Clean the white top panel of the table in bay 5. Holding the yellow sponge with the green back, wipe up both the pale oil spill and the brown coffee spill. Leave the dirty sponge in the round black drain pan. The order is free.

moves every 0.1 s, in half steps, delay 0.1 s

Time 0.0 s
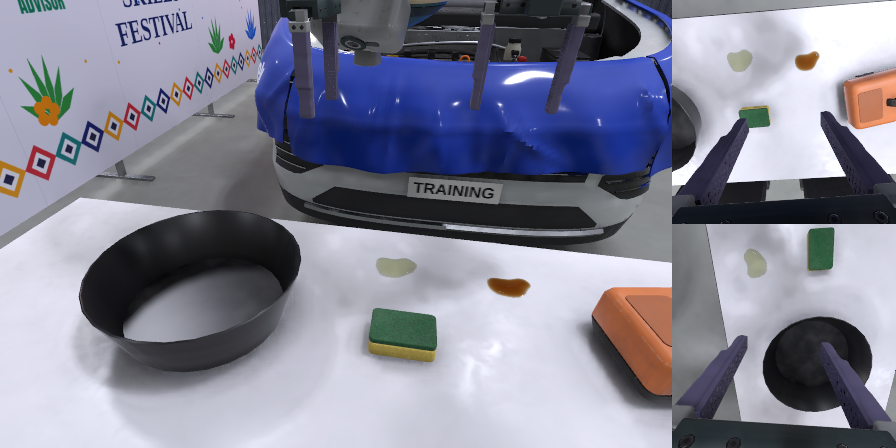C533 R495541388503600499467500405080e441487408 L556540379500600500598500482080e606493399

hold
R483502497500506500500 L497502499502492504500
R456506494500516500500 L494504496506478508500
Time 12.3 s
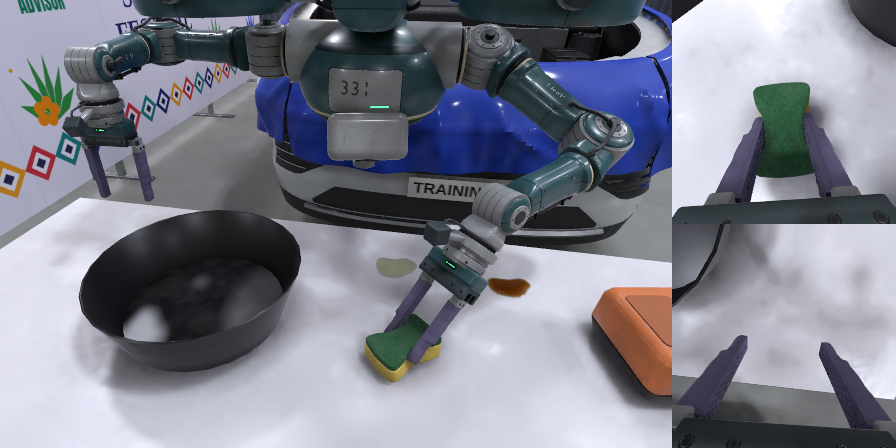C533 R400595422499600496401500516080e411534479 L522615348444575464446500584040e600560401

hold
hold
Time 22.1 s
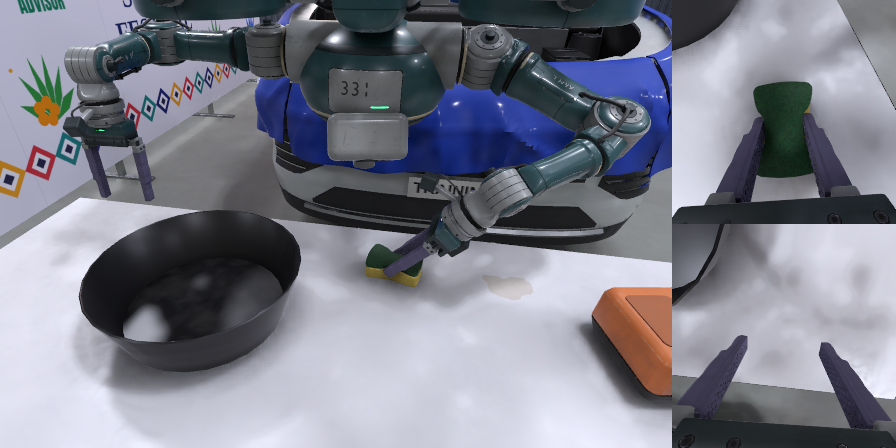C533 R400595423499600496401500516080e411535479 L524616395438574524536500593040e609556407

L475442460e481480472
L458426475498496500500
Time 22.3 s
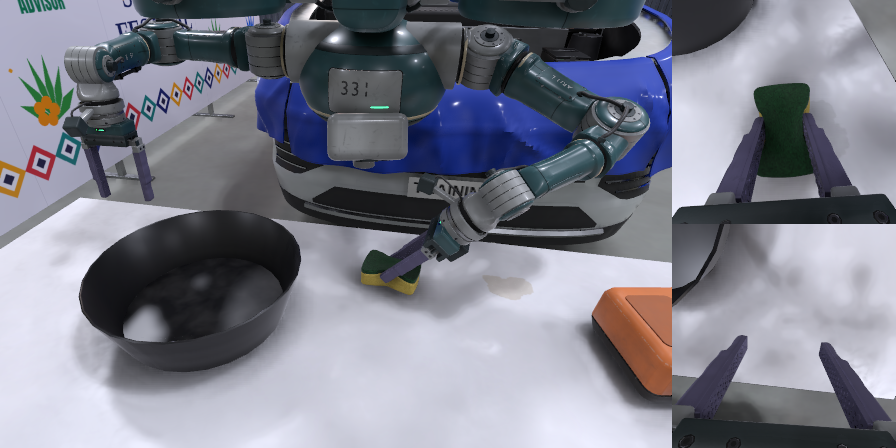C533 R400595422499600496401500516080e411535479 L521610389438575524535500594039e605554402

L442426483500494500500
L438436489500494500500
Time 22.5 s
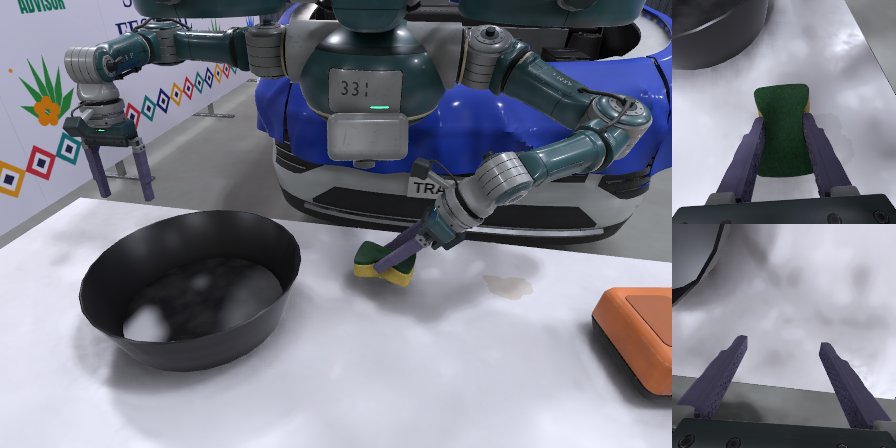C533 R400595423499600496401500516080e411535479 L517605388438575522534500594039e604553401

L450452491
L472474495
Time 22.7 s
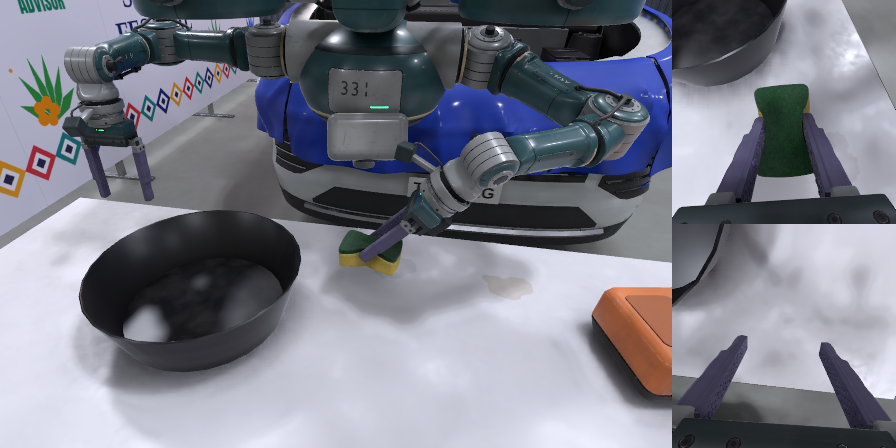C533 R400595422499600496401500516080e411535479 L511598386438575521532500595039e600551397

L490490498
hold
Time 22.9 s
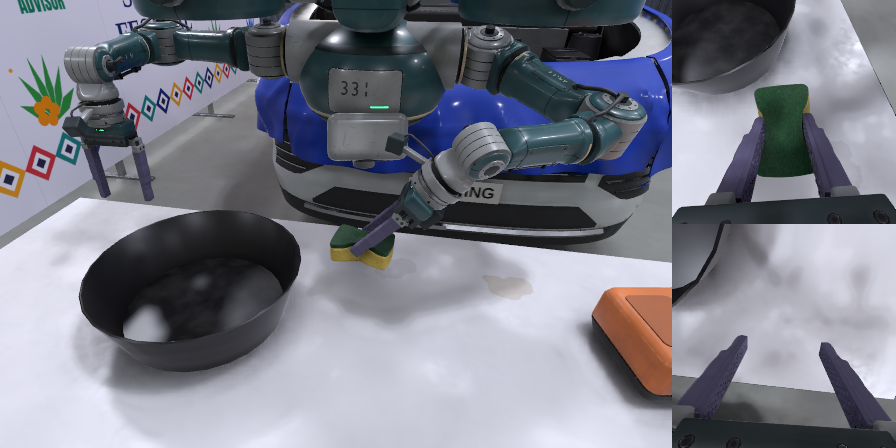C533 R400595422499600496401500516080e411535479 L509596386437575521532500595039e597550395

hold
hold
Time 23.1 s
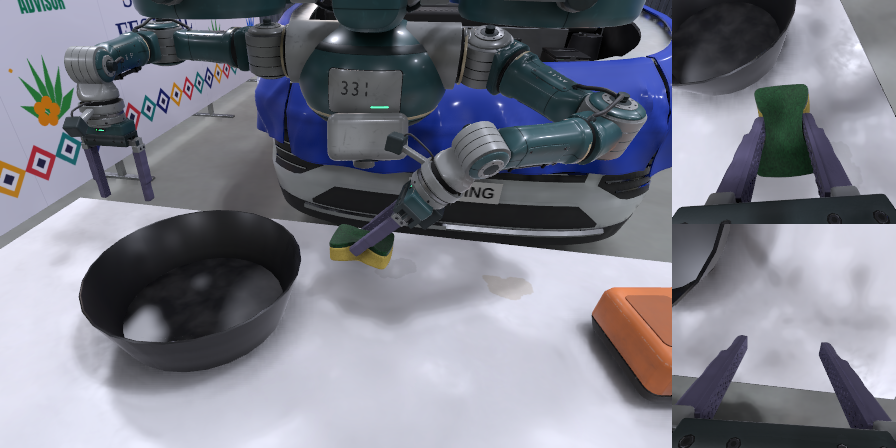C533 R400595423499600496401500516080e411535479 L509596386437575521532500595039e597550395

E507499
E524496
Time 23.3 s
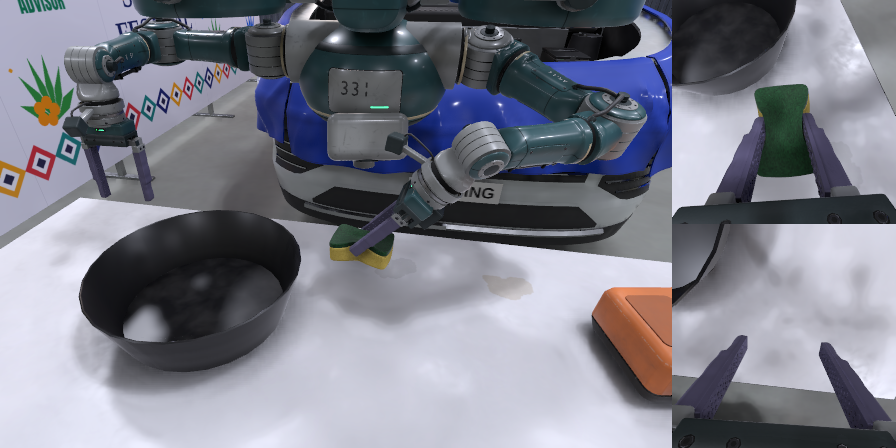C533 R400595422499600496401500516080e411534479 L509596386437575521532500595039e598550395

E540493
E542492
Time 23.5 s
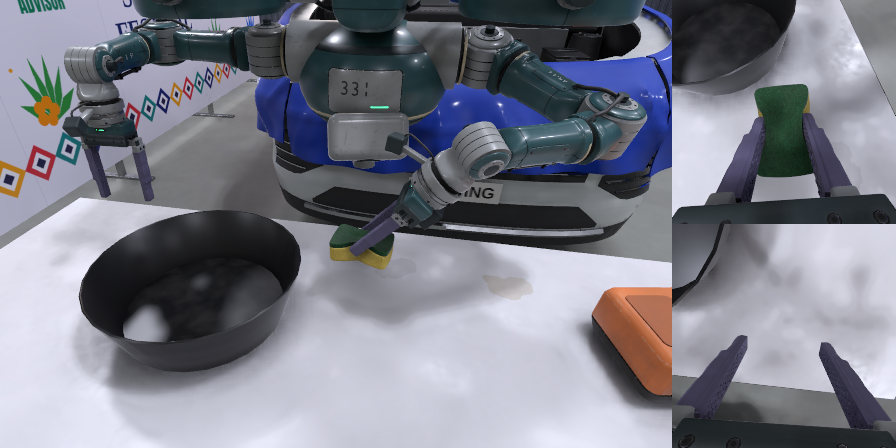C533 R400595422499600496401500516080e411534479 L509596386437575521532500595039e598550395

hold
hold
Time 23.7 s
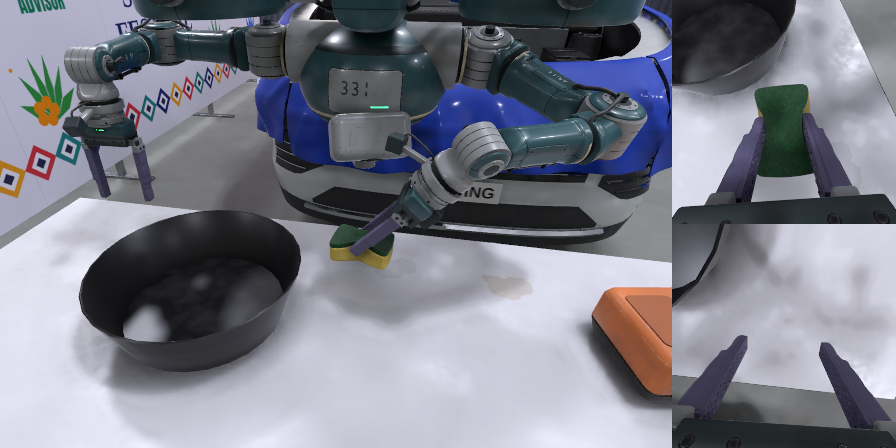C533 R400595422499600496401500516080e411534479 L509596386437575521532500595039e598550395

hold
hold
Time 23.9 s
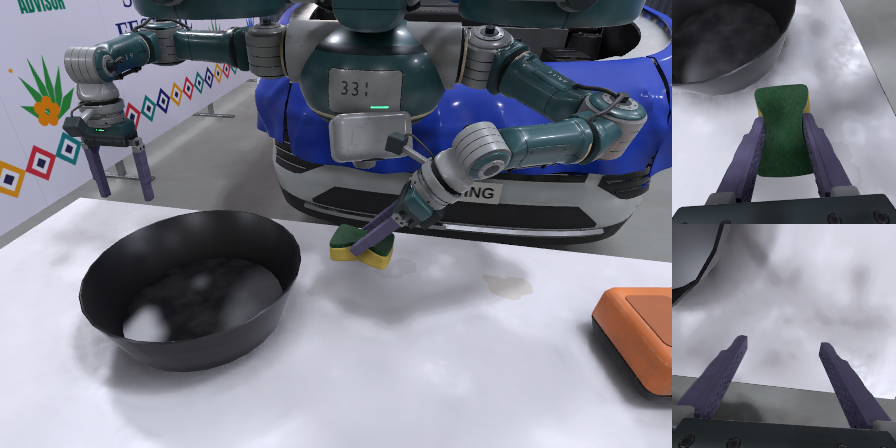C533 R400595422499600496401500516080e411534479 L509596386437575521532500595039e598550395

hold
hold
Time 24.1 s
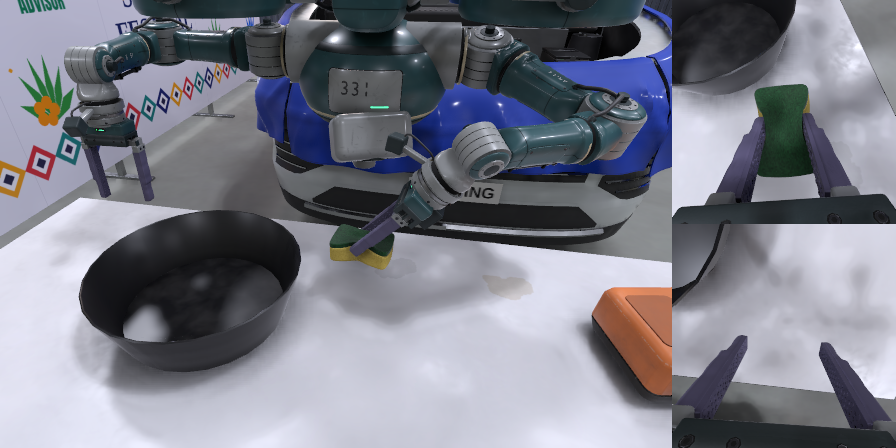C533 R400595422499600496401500516080e411534479 L509596386437575521532500595039e598550395

hold
L478480496500496500500
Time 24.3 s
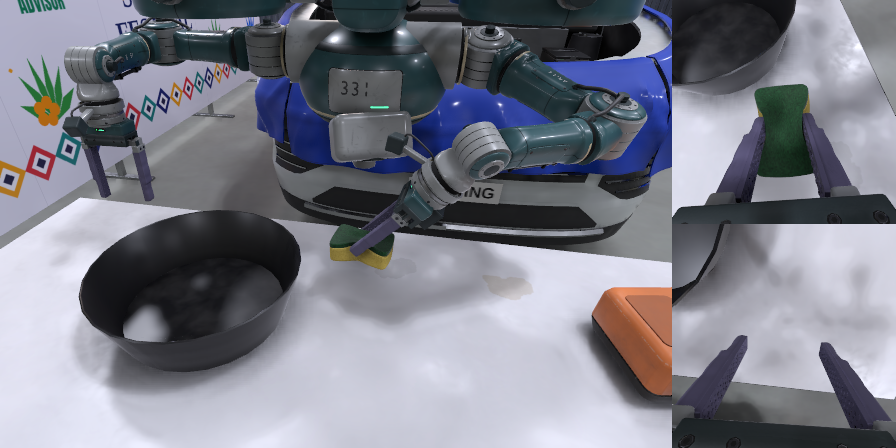C533 R400595422499600496401500516080e411534479 L509596386437575521532500595039e598550395

L455462491500492500500
L425454487500490500500
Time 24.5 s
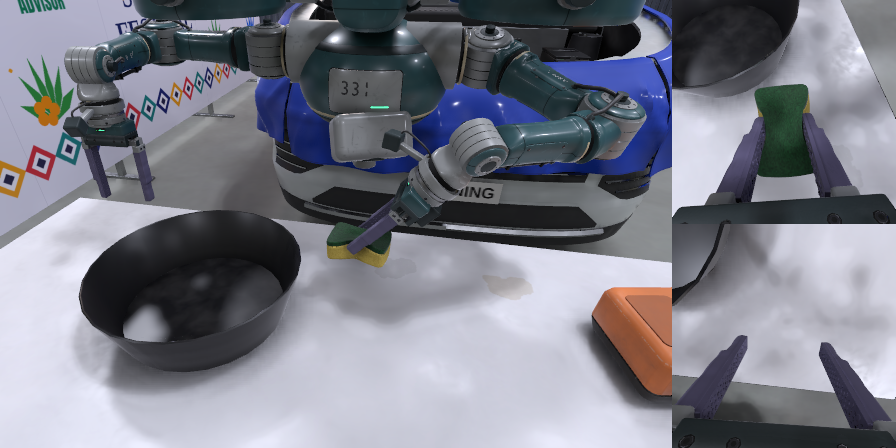C533 R400595423499600496401500516080e410535479 L506594385437575520531500595039e597550394

L407458484500490500500
L396470482500486502500
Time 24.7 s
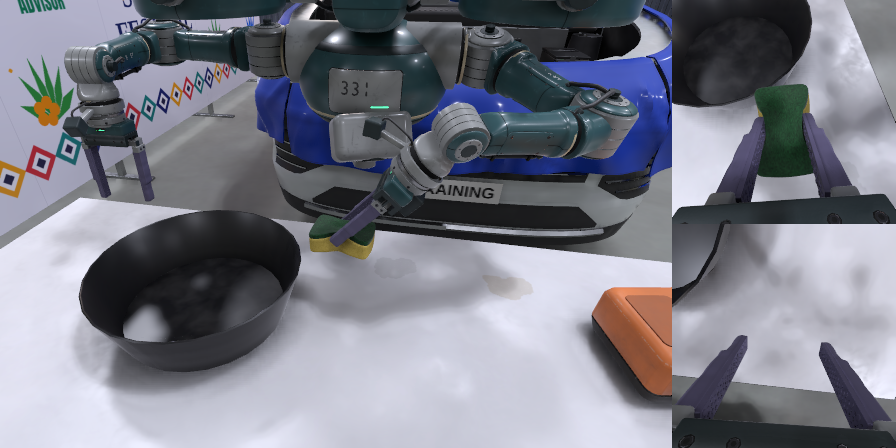C533 R400595422499600496401500516080e411534479 L498589384437575518527500596039e591548391

L390482481500480502500
L386492480500478502500
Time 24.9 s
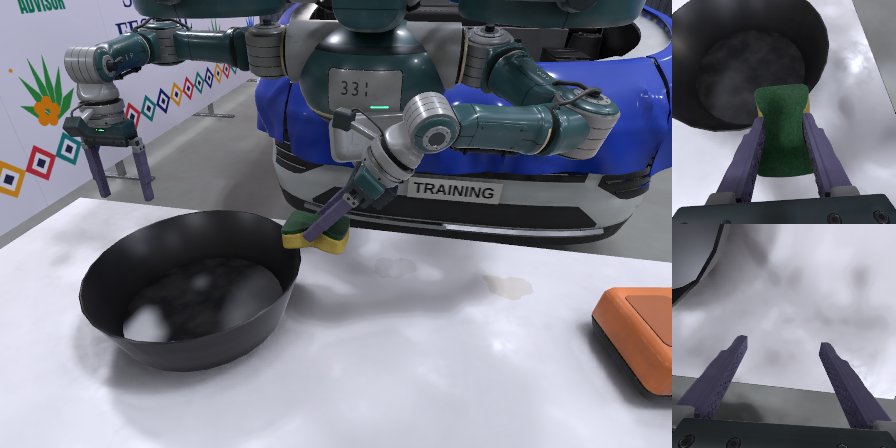C533 R400595422499600496401500516080e411535479 L485586382435575514521500598039e577547386

L386498480500480500500
L386504480500480502500
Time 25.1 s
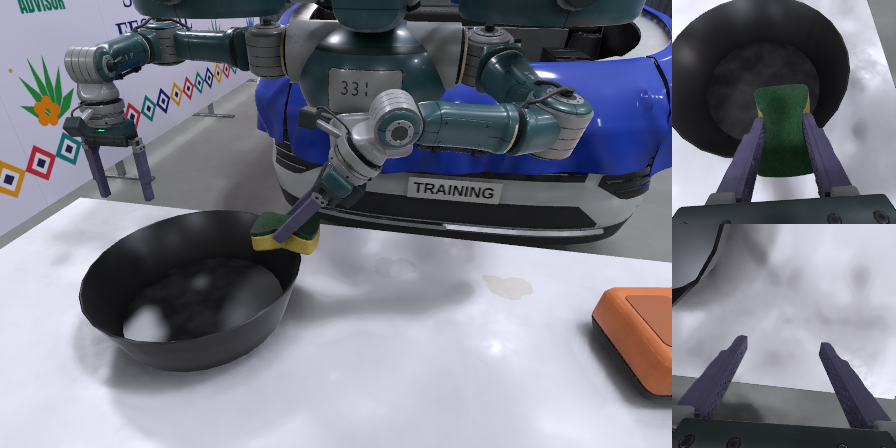C533 R400595422499600496401500516080e411534479 L476586380435575511516500599039e572546385

L388514480500480502500
L396534480498482502500
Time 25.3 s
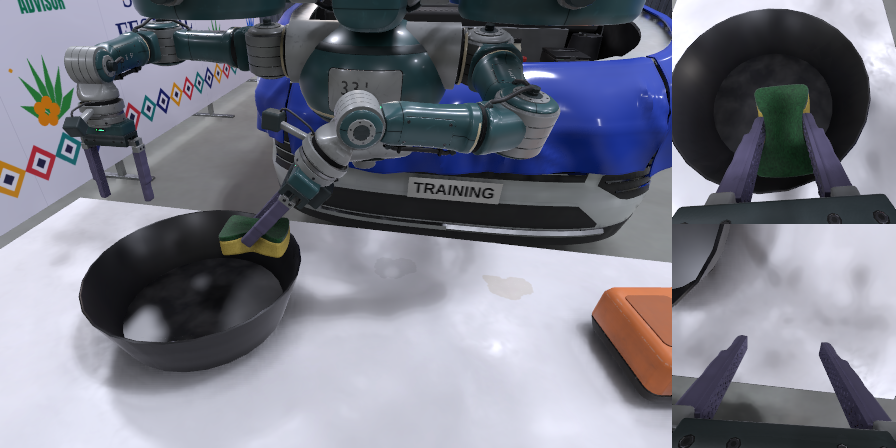C533 R400595422499600496401500516080e411534479 L462587378434575506507499600039e556546385

L410556482498488502500
L429578486498492502500
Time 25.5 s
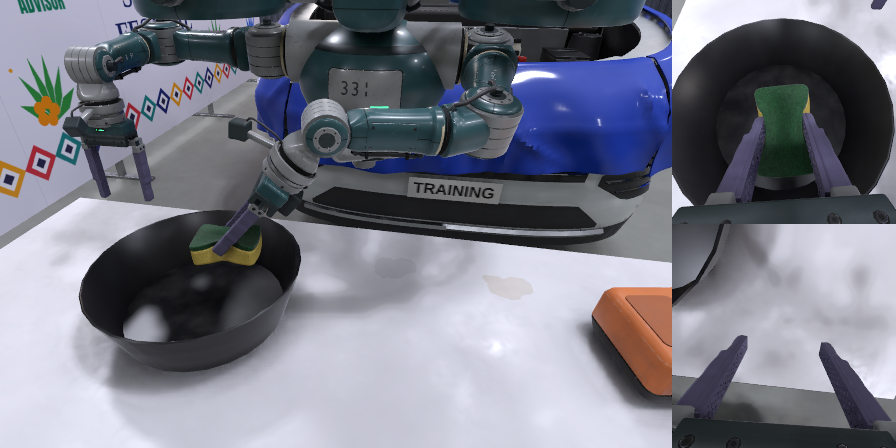C533 R400595422499600496401500516080e411534479 L452592376434575502503499600039e546548388

L451586490
L467582493
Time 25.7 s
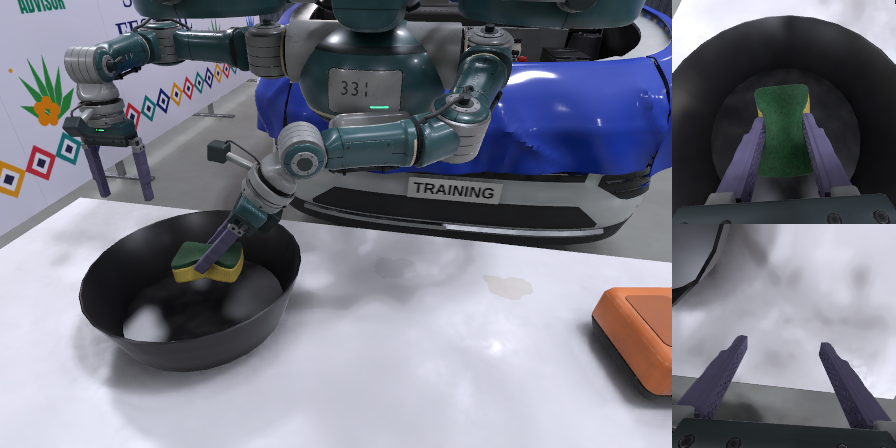C533 R400595422499600496401500516080e411534479 L448599375434575502502499600039e542550390

L476566495500498500500
L487554495
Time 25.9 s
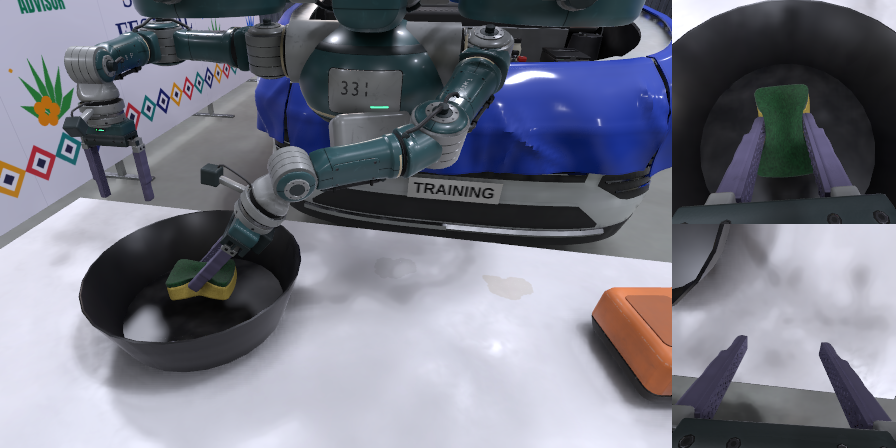C533 R400595423499600496401500516080e411534479 L444608375434575502501499600039e534555396

L494542497498498500500
L500528498
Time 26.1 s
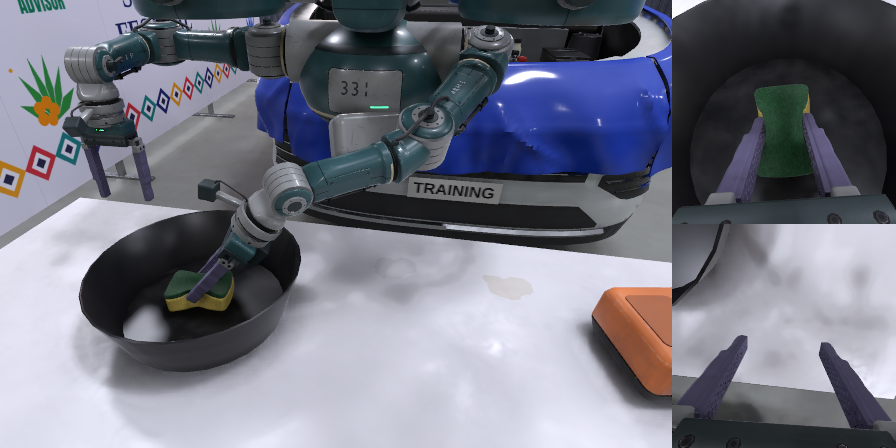C533 R400595423499600496401500516080e411534479 L444612374434575501501499600039e532556399

hold
hold
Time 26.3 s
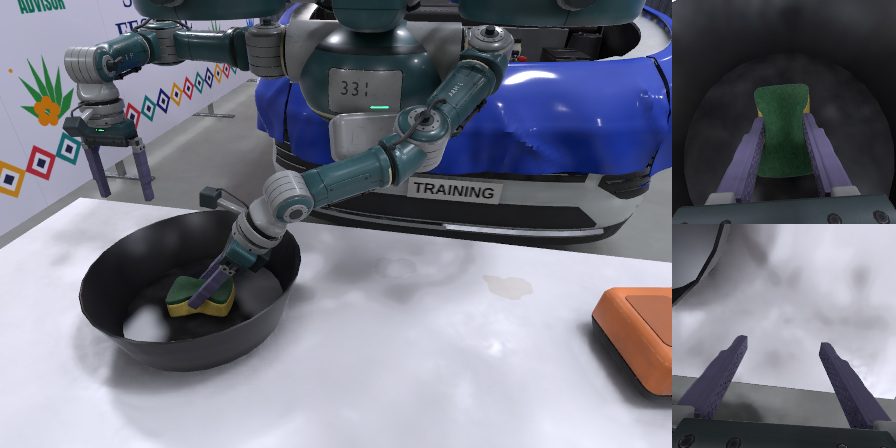C533 R400595423499600496401500516080e411534479 L443613374433575501501500600039e532557399

hold
L500502500500500500540
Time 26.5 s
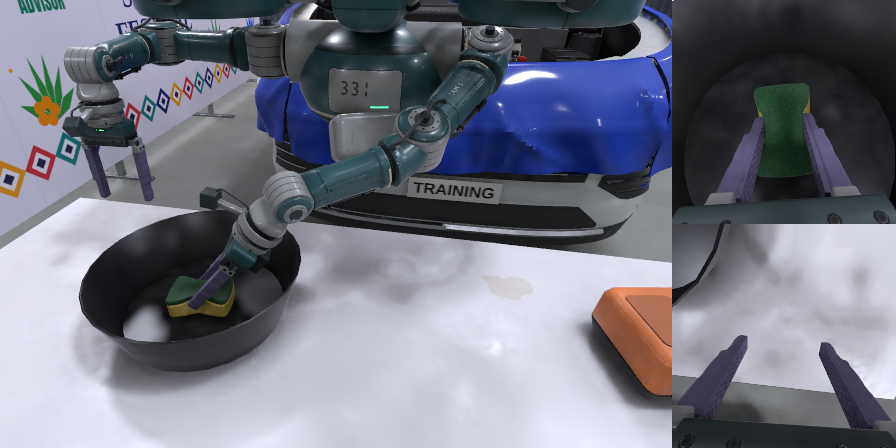C533 R400595422499600496401500516080e411534479 L444614374434575500501500600039e532557399

hold
L500500500
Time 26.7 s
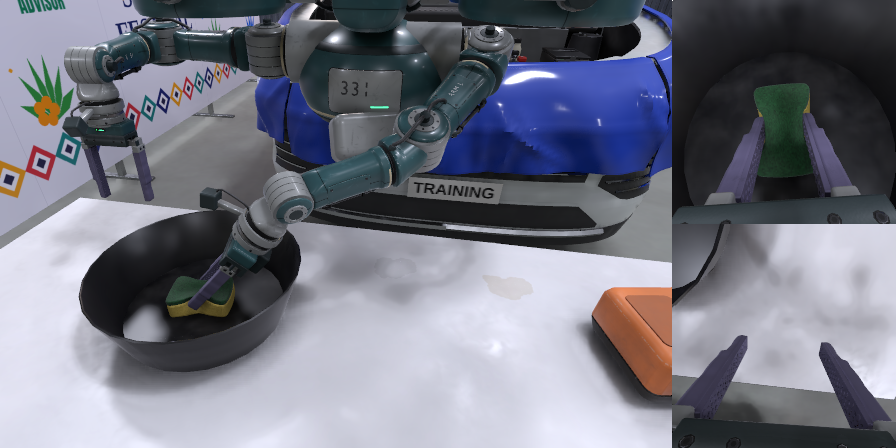C533 R400595422499600496401500516080e411534479 L443614374433575500501500600039e532557399

hold
hold
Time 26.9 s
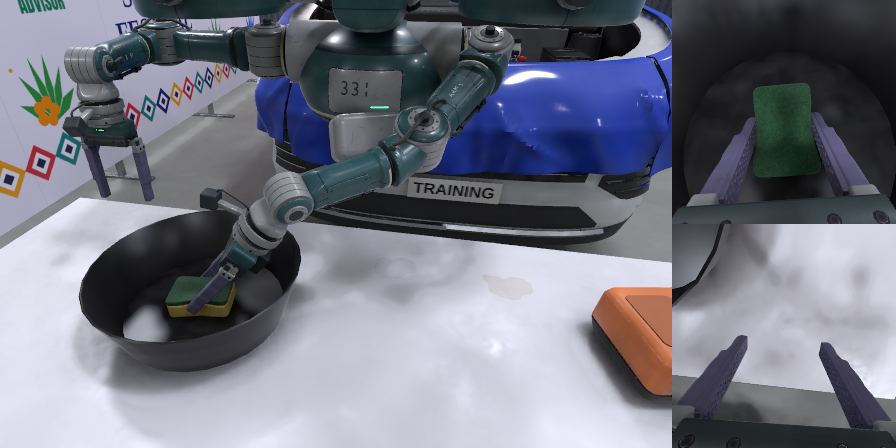C533 R400595423499600496401500516080e411535479 L444614374434575500501500600065e532557399

hold
hold
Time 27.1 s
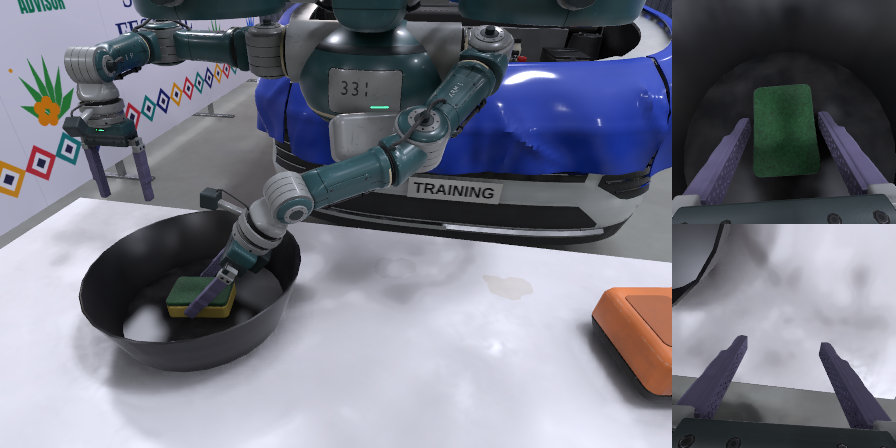C533 R400595422499600496401500516080e411534479 L444614374434575500501500600079e532557399

hold
L502484498
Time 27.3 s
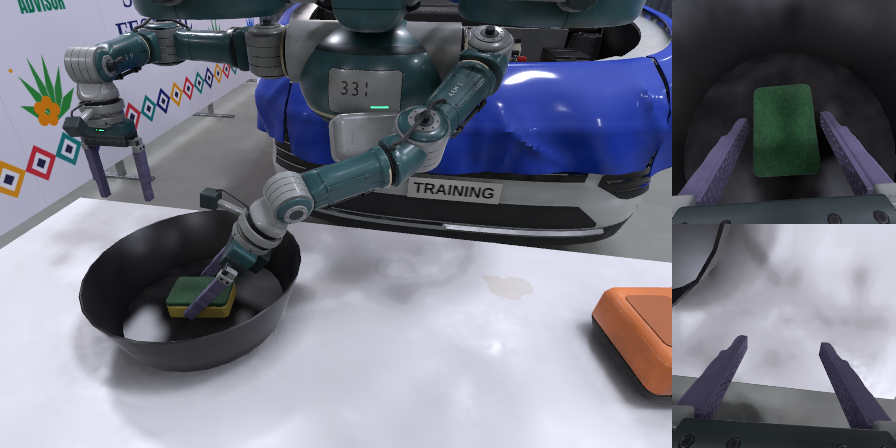C533 R400595422499600496401500516080e411534479 L444614374434575500501500600079e532557399

L508458500
L520430500
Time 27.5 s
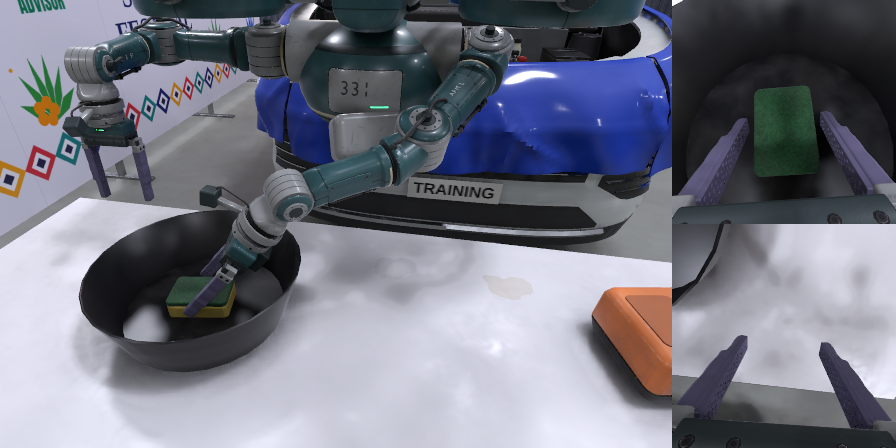C533 R400595423499600496401500516080e411535479 L444612374433575500501500600079e532557399

L531410500
L541404500
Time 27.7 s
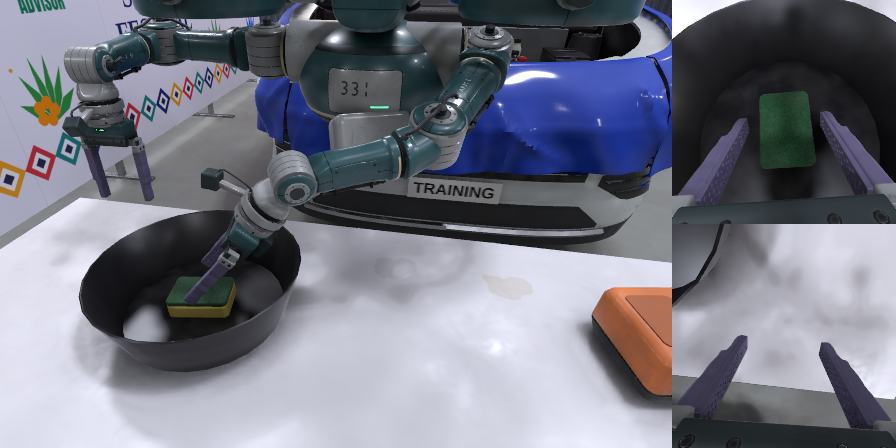C533 R400595422499600496401500516080e411534479 L447601374434575500500500600079e539552392

L547408499
L545420499
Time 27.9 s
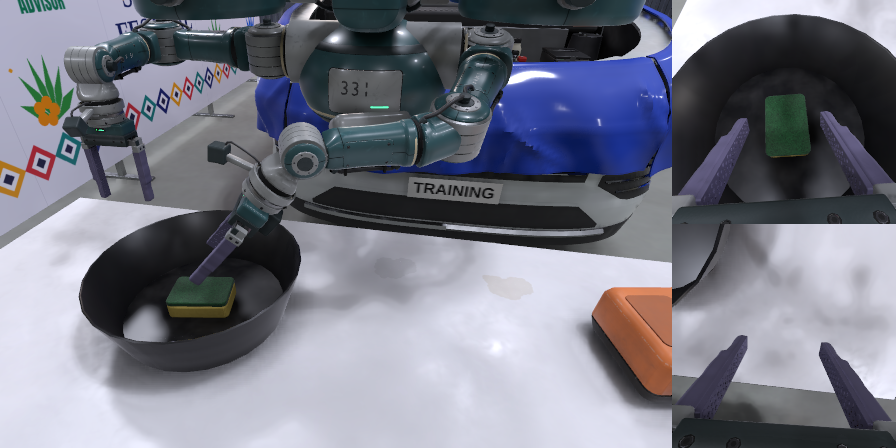C533 R400595422499600496401500516080e411534479 L452592374433575500500501600079e545547388

L539436499
L524458501
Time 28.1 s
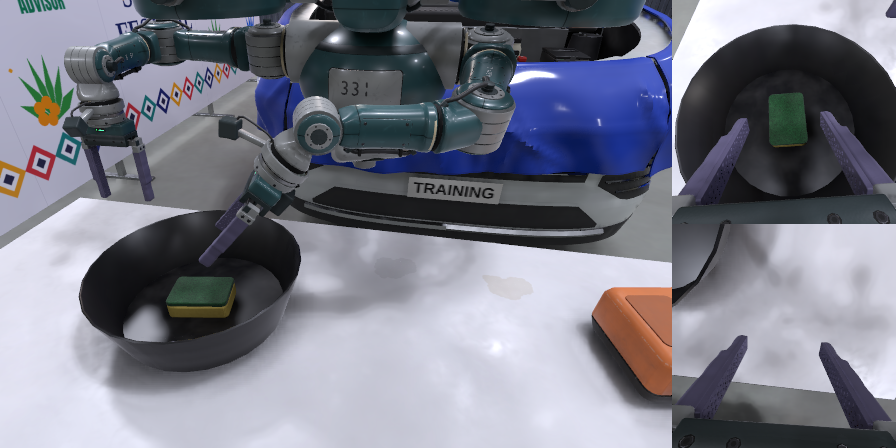C533 R400595422499600496401500516080e411534479 L455586374433575500500501600079e548545387

L512480502
hold
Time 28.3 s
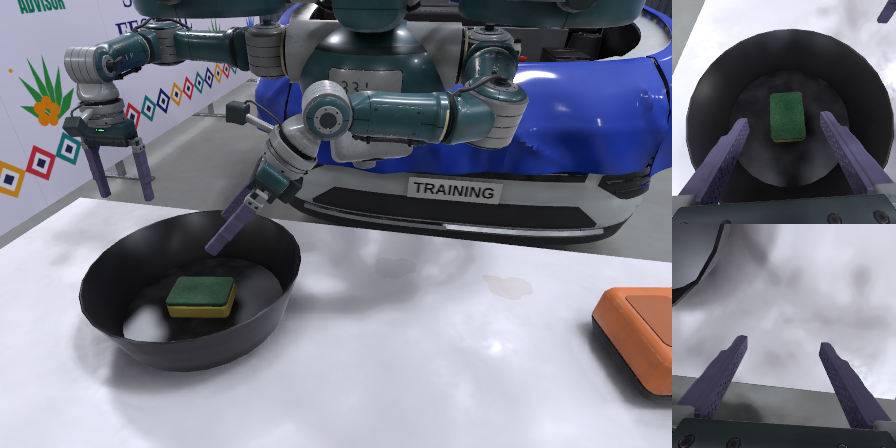C533 R400595422499600496401500516080e411534479 L457583374434575500500500600079e551543386

hold
hold
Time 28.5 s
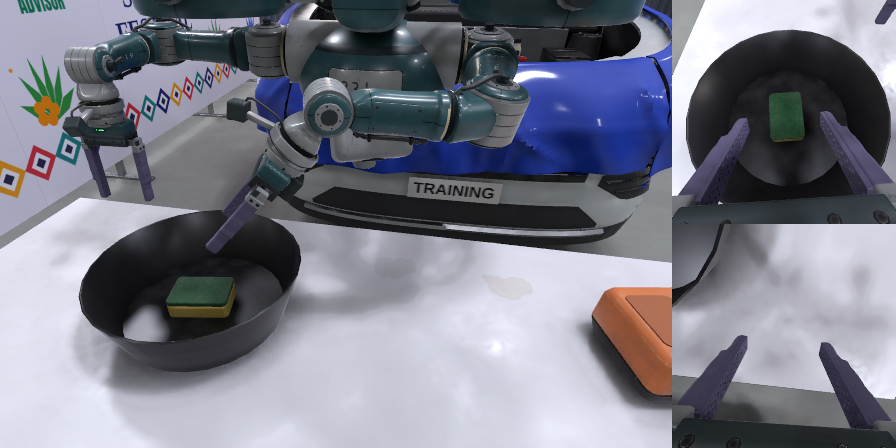C533 R400595423499600496401500516080e411534479 L457582374434575500501500600079e551542386

hold
hold
